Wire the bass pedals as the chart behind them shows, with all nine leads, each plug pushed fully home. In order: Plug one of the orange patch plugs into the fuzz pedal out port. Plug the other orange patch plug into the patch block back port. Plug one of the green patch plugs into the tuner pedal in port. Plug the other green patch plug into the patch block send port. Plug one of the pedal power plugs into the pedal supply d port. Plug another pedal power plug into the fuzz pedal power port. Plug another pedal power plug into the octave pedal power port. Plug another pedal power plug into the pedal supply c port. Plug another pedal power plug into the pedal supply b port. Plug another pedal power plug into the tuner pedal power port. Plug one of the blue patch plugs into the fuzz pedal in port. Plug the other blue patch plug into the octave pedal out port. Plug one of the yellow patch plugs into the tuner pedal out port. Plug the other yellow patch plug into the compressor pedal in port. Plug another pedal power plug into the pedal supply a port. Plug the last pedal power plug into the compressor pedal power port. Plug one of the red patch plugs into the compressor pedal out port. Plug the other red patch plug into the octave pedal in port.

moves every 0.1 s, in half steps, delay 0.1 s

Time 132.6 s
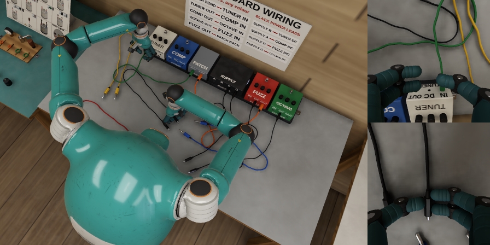C566 R502817397500600501577500564006t500487628i512511629m488511629e563758353 L467788462501600500419500559020t500519630i512482631m488482631e399735429

R501460497i500495499m500495499
R504428500500496500500t500503499i500496499m500496499e511458512
R510412497500484500500e518446511
R533430488500448500500
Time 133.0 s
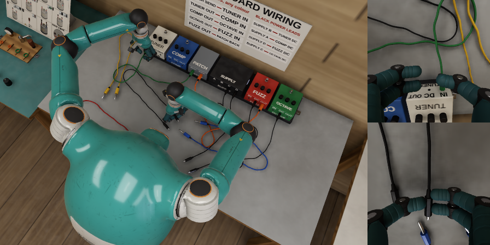C566 R502809396500600500576500565005t500488628i512511630m488510630e565753354 L467788462501600500419500559020t500519630i512482631m488482631e399735429

R557460479499414498500t500505498m500496498
R571484476497398499500t500505497i500495498
R572496477497394499500t500506496i500495497m500495497
R572502485497392499500
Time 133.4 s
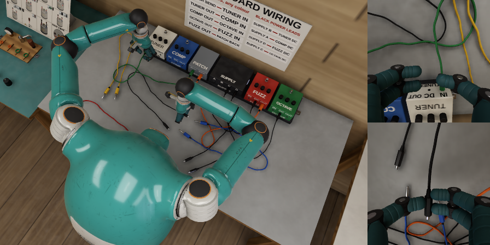C566 R513798393500600501532499595006t500487629i512511630m488510630e574745350 L467788462501600500419500559020t500519630i512482631m488482631e399735429

R572500498495392498500t500507497i500494497m500494497
R574500525491396496500
R573500551487402494500
R566500573486414492500
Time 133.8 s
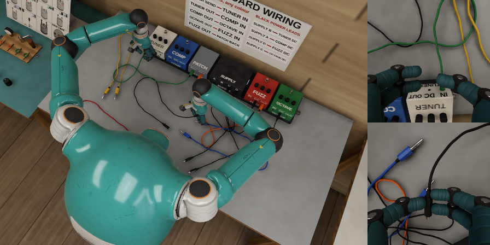C566 R528798393502600498456503590005t500488629i512510630m488510630e582740343 L467788462501600500419500559020t500519630i512482631m488482631e399735429

R559502588489426488500
R552510592490442487500
R546520585493456488500
R534526564498474492500
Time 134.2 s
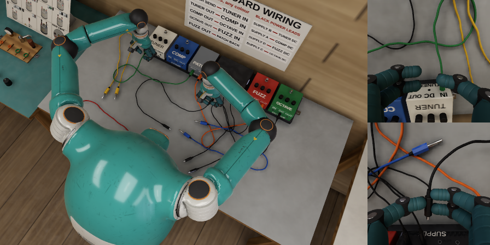C566 R542799410512599492416514553005t500488629i512510630m488510630e575737351 L467788462500600500419500559020t500519630i512482631m488482631e399735429

R523528540
R511520519
Rt500505497i500495498m500495498
Rt500504498m500496499
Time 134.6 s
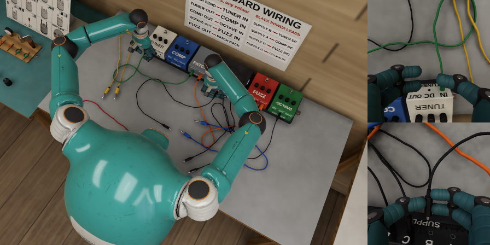C566 R547804420516598492411518543005t500488629i512510630m488510630e568738356 L467788462500600500419500559020t500519630i512482631m488482631e399735429

hold
R501502502m500496498
R504504511500496500500
R509506525498494501500
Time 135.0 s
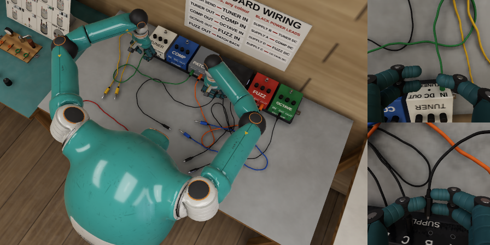C566 R547804420516598493411518543005t500488629i512510630m488510631e568738356 L467788462501600500419500559020t500519630i512482631m488482631e399735429

R514506533498494501500
R517506534498496501500
R514504529
R510502522
